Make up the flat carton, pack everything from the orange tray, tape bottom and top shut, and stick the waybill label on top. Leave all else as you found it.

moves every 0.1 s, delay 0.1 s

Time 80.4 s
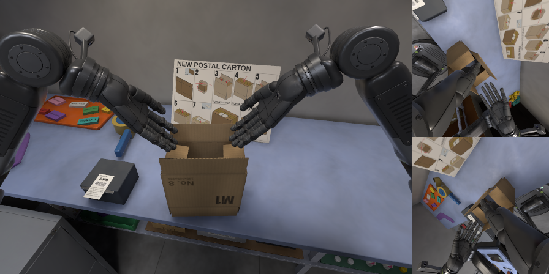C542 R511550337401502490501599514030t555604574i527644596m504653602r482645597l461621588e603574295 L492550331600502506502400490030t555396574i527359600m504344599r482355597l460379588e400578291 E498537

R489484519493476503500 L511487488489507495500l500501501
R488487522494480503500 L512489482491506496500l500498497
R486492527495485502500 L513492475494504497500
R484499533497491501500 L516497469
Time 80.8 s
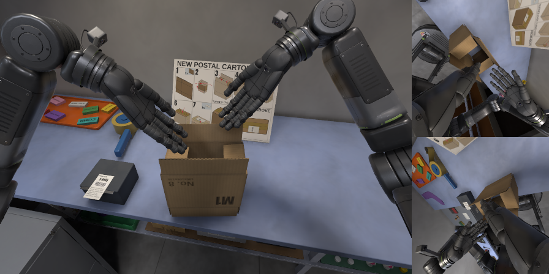C542 R507546344406497466495600506030t555604574i527644596m504653602r482645597l461621588e587567304 L497547324600497499497400501030t555396574i527359600m504344599r482355597l461380589e404577293 E498537

R482504537499496501500 L517502465500500499500
R483510536 L517508466502500499500
R485515531 L515513470502499499500e488499492
R491520514 L509519485e485499489
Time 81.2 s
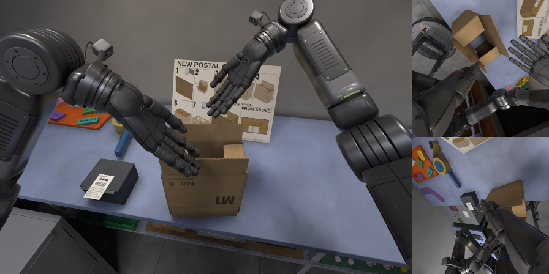C542 R500549358408496461494600504030t555604574i527644596m504653602r482645597l461621588e573560309 L504550311600496500496400500030t555396574i527359600m504344599r482355597l461379588e402579292 E498537

R496520496 L503522500
R501513483 L501516513499501500500
R502503478 L501506520498502501500
R502498475l500499501 L501500523497502501500
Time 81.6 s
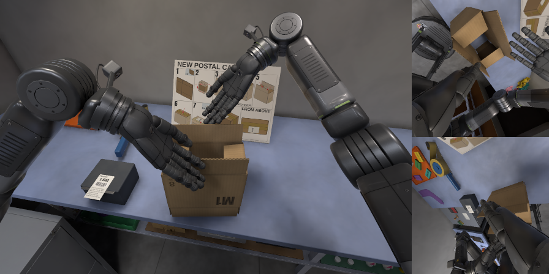C542 R499555353407496462494600505030t555604574i527644596m504653602r484645597l461621588e577567308 L504556316600496499496400502030t555396574i525359600m504344599r482355597l461379588e401581290 E498537

R501499475l500502497 L501500524496502500500
R500503474 L500503524496503500500i503497496
R500506475 L500507524496503500500i504497495
R500510477r492498502 L501510524497502500500i505496494
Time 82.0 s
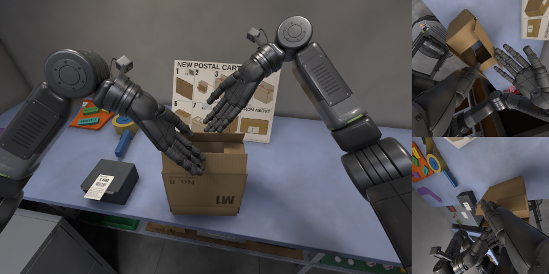C542 R500556344407497462494600507030t555604574i527644596m505653602r491646595l461621588e583573305 L505558326600496495497401510029t555396574i518360601m504344599r482355597l461379588e405580293 E498537

R500513479r489498503 L501513523497502500500i511495493
R500515484r488498503 L501513521497502500500i508495493
R500515488r489499501l499502497 L500513519498502500500i513495493m501501501
R500511494r497500500 L500510513i510495492m504501501
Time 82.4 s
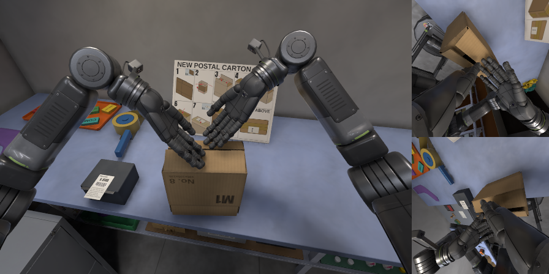C541 R500561339407497462494600507029t555604574i527644596m509652603r481645598l461621588e587578303 L505562333600496492497401516028t555396574i523359600m498346602r482355597l461379588e409581296 E498537

R499506497r500501499 L500506507i510496492m506500500l500501501
Rm495502498r499500499 L500503502502500499500i509495490m505498498l499498497
Rm495503497 Li506496491m506497496
Rm494503496 Li501498497
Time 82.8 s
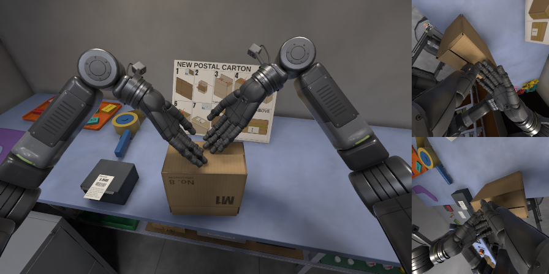C542 R500562339407497462494600506029t555604574i527644596m506651604r482646596l461620588e587579302 L505563334600496492497401516028t555396574i533355592m501351607r482355597l460380588e410581295 E498537

Rm494504496r499499501 Li498499500m507496494
Rm495504495r499498502 Lm507495493
Li497500501m507494492l500498497
R500497501 L500497495503499500500i497500501m508494491
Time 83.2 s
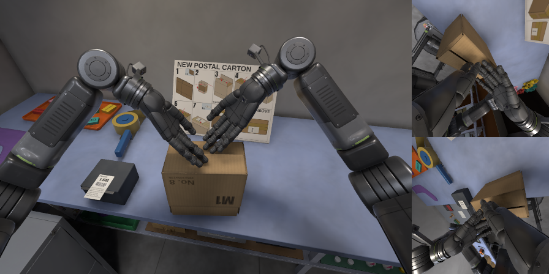C542 R500562338408497462494600506029t555604574i527644596m504651605r483645596l461620588e587579302 L505563334600496492497401516028t555396574i532355593m502352608r482355597l460379588e410582295 E498537

R500490506m497505493r499498503 L500490486505498500500i497500501m508493489
R500482510r499499502 L500483479506497500500i496500501m507492487
R500477512m500505492r500501500 L500479476505497500500i495500501m505493488
R500474511m502498501r501501499 L499475480506498500500i495501502m503494490
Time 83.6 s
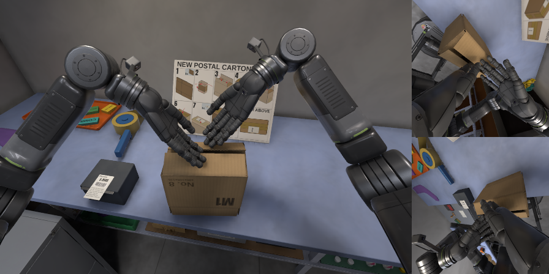C542 R500555343408496462494600505030t555604574i527644596m501653602r482645598l461620588e584574304 L505556327600496495497400509031t555396574i530355595m508346598r482355597l461380588e406580294 E498537

R501470508501499499500m503500499 L497471487507498500500i494501502m502495491
R508473506507497496500m503500499 L490473496512499501500i495501502m500498496
R518481506516495493500m501501499 L481483505521500504500i499501501m496501505
R529492508524493489500 L472494512529501506500i502501501m495503508
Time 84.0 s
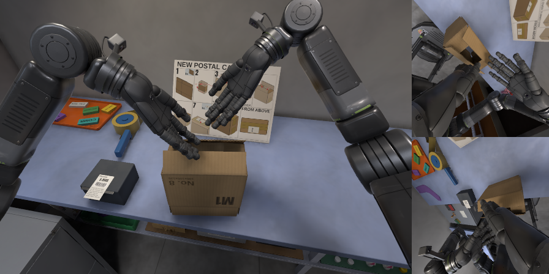C542 R505547346410509458500598519028t555604574i527644596m504650607r483645598l460621588e582564307 L499548327600501496500401486031t555396574i525357597m507342595r482355597l461380588e403574294 E498537

R535498509529491486500e520471495 L466500516535502507500i502500500
R538502509532489484500m500502498e526471491 L463504518537502509500m498503505
R540504508534488483500e527478489 L461505519538503512500
R540505507534488483500m500502498e526488488 L462505517537503514500
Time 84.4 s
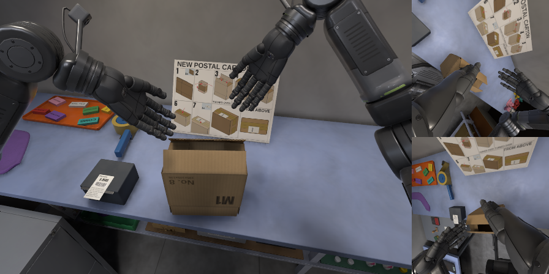C542 R521550350423547457514578561029t555604574i527644596m504651605r483645598l460621588e591554304 L484550335599516496511421439030t555396574i526356597m504346601r482355597l461380588e393575286 E498537

R539506508534489483500m500501498e527495486 L461506517536503517500m500501501
R539505508534489483500m500501498e529497484 L461505516534504519500
R539506506534489483500m500501499 L461504516533504521500
R539507505533488484500m500503496 L461505515532504523500
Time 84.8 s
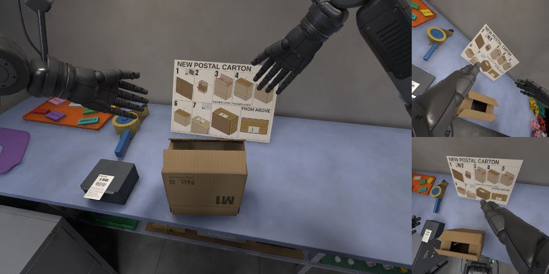C542 R537553354444580478516537591029t555604574i527644596m504651605r483645598l460621588e603552297 L468554342591541505522463410029t555396574i526356597m504347602r482355597l461379588e385575277 E498537

R539507505533488484500 L460504514531504525500
R539507506533489484500m500501498e533518472 L461505513529505527500
R539508505534489484500m500501499l500499501 L461505512528505529500
R539509505534489484500m500501499l500502497 L461505512526505530500
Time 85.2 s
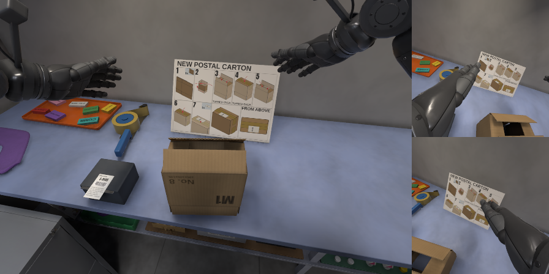C542 R552557357463593507506495600028t555604574i527644596m504650607r483645598l460620589e617559285 L453556348574565519521506402029t555396574i526356597m504347602r482355597l461379588e378574268 E498537

R539510505533489484500 L461505511524504531500
R540511505533489483500m500502498 L461506511522504532500
R540511505534488483500m500503496 L461507511521504533500e488491478
R531508503527491487500m500501498 L461506511520504534500
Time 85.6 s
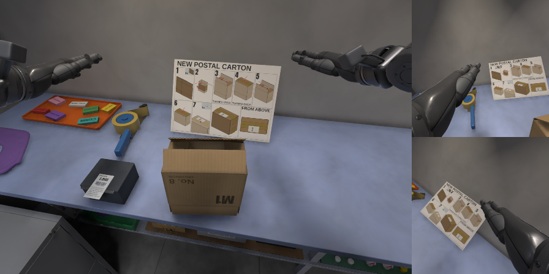C542 R570562362482585550481448583029t555604574i527644596m504652605r483645598l461621588e630565266 L434560355538582542501546411029t555396574i526356597m504347602r482355597l461379588e372571260 E498537

R516504501514495494500 L461507510520504535500
Rm500501499 L469506508515503528500l500501501
Rm500501499 L483504504508502515500l500498497
Rm500501498 L495501501
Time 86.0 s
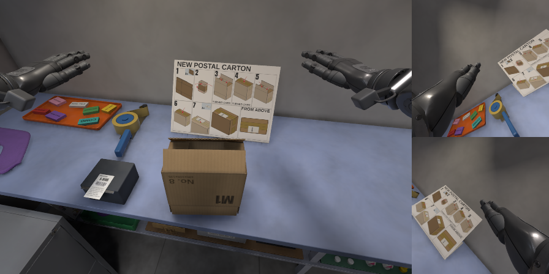C542 R573562362483582555477442578029t555604574i527644596m504651606r483645598l461621588e633565260 L423562359514582556481558421029t555396574i526356597m504347602r482355597l461381589e370569254 E498537

R501499500500500500500m500503496
hold
hold
Ll499498497 B500500499
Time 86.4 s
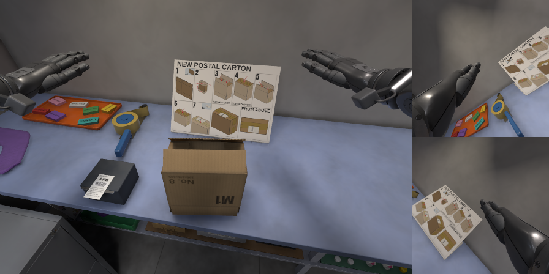C542 R573562362483582555477442578030t555604574i527644596m504654602r483645598l461621588e633565260 L423562358514582556481558421029t555396574i526356597m504347602r482355597l461379588e369569253 E498537

B503498492
B509495478
B515492462
B519490448
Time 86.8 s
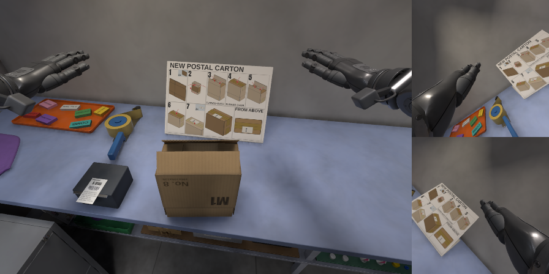C541 R573562362484582555477442578030t555604574i527644596m504654602r483645598l461621588e632565262 L423562359515581556481558421029t555396574i526356597m504347602r482355597l461380588e369569250 E498537

B523487438
Rl500499501 B525485432
Rl499502497 B526485431
B525486433
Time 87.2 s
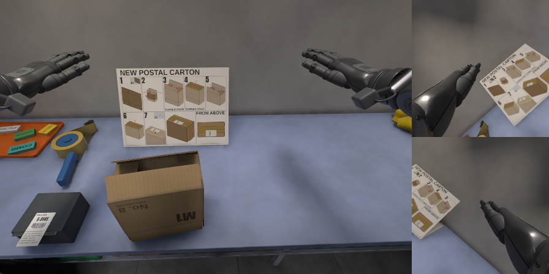C542 R573562362483582555477442578030t555604574i527644596m504654602r483645598l461620589e631565261 L423563358514582556481558421029t555396574i526356597m504347602r482355597l461380588e368569248 E498537

R500499498 B522487439
B518489449
B514492462
B508496479
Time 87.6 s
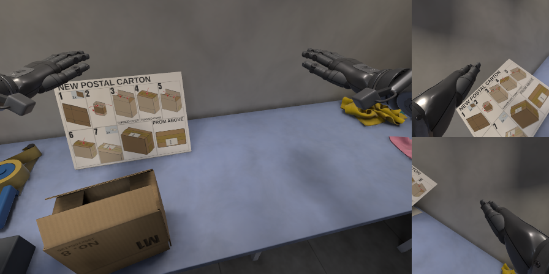C542 R573562362483582555477442578030t555604574i527644596m504654602r483645598l460621588e633565259 L423562358514582556481558421029t555396574i526356597m504347602r482355597l461380588e369569252 E498537

hold
hold
hold
hold
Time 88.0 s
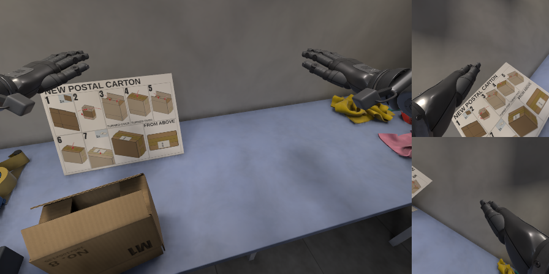C542 R573562362483582555477442578030t555604574i527644596m504654602r483645598l460621588e633565260 L423562358514581556481558421029t555396574i526356597m504347602r482355597l461380588e369569254 E498537

hold
hold
hold
hold
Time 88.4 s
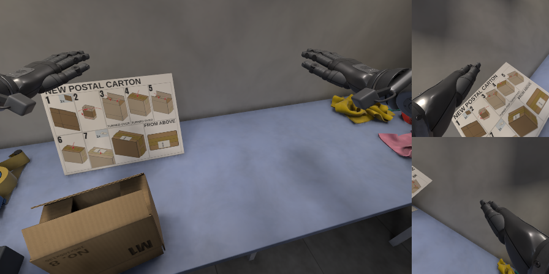C542 R573562362483582555477442578030t555604574i527644596m504654602r483645598l460621588e633565260 L423562359514582556481558421029t555396574i526356597m504347602r482355597l461379588e369569253 E498537

hold
Lt507505503i500503504m500501502
Lt522527517i498510511m500510509r501504504l500497497
Rl500499501 Lt518556535i496525521m500524518r502514513l502502502
Rl500502497 Lt488580544i495532522m500536518r504522517l506506507
Lt442588532m500532512r504524516l509514513
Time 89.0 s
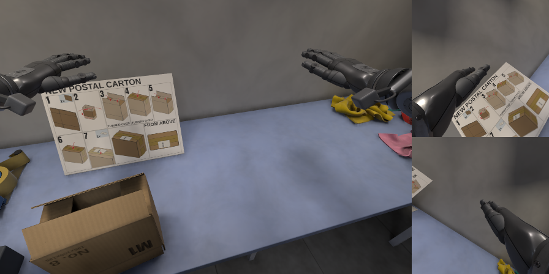C542 R573562362483582555477442578030t555604574i527644596m504654602r483645598l461619589e633565260 L423562358514582556481558421059t573451610i522381618m504372620r485369610l463381590e369569253 E498537

Li499514506m500521505r502516509l508511510
Lt468531500i500505502m500510502r501515506l504506505
Lt489511497l502505504
Lt494504498
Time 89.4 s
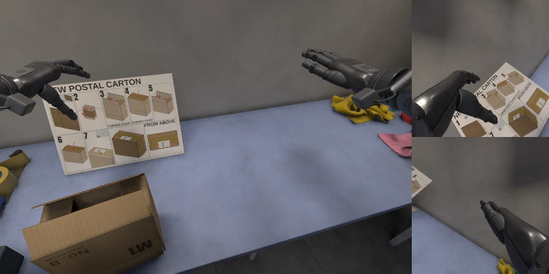C542 R573562362483582555477442578030t555604574i527644596m504654602r483645598l461621588e633565260 L423562358514582556481558421096t520510624i521394624m504393625r487389620l470392600e369569253 E498537

Lr500502501
Lt498501500
hold
L496502498499497499500t500490502i500507502m500503500r500504500l501502501
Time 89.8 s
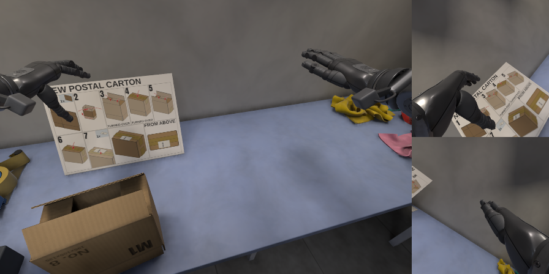C542 R573562362483582555477442578030t555604574i527644596m504654602r483645598l461621588e633565260 L423562358514582556481558421096t515513623i521394624m504394626r487393622l471396602e369569253 E498537

L481513492496484496500t500484502i500513502m500509500r500509500l501506503
L465524486493471492500t500485501i500514501m500511500r500512500l501508504
L456530482492463490500t499489500i500510500m500511500r500512500l500506503
L454530482492461490500t499490499i500508499m500511499r500512500l500505502
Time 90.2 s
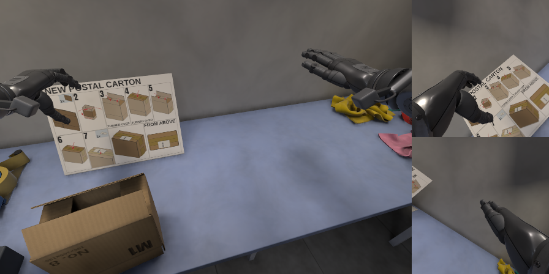C542 R573562362483582555477442578030t555604574i527644596m504654602r483645598l461621588e633565260 L411571354504585552513551415072t515495625i521410626m504406626r487406622l472403606e368569248 E498537

L453530482492461490500t500495500i500509500m500512500r500512500l500507503
L454530483491461490500t500494500i500508500m500511500r500510500l500512503
L454531483490461490500m500505500r500505500
L453532484490461490500t500500499i500500499m499500500r500503500l500506500
